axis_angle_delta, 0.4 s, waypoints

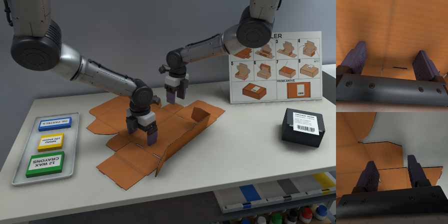R 420 -164 43, -3 7 -100, 44 -89 -7, 56. L 268 38 15, 0 0 -100, -90 -43 0, 90. Base. Camera -447 237 587, 77 -33 -54, -39 -92 -1

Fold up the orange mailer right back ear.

right position: -0.2 -0.2 -0.7; rotation: -0.35 -0.50 0.79 0.5
left position: -0.3 0.0 -0.9; rotation: -0.76 0.27 -0.60 0.1; gripper: 9.0
base: 0.0 0.0 0.0
